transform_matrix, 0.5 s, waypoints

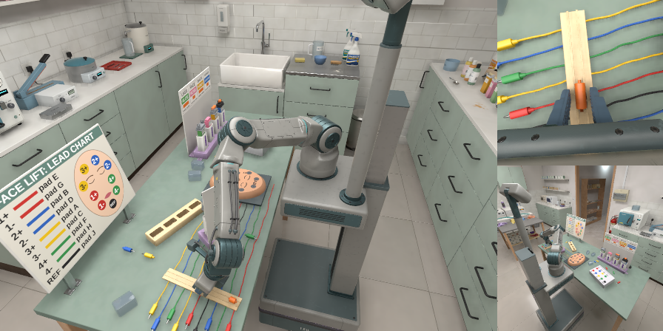R 339 562 25, 42 -8 -90, -18 -98 0, 27. Base. Camera 61 1022 831, 22 -78 -58, -96 -27 -1
matrix: 0.888 -0.179 0.425 0.339 -0.161 -0.984 -0.077 0.562 0.431 0.000 -0.902 0.025; gripper: 0.027
base: 0.000 0.000 0.000

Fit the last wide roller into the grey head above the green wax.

matrix: 0.889 -0.171 0.425 0.339 -0.154 -0.985 -0.075 0.562 0.432 0.002 -0.902 0.025; gripper: 0.018
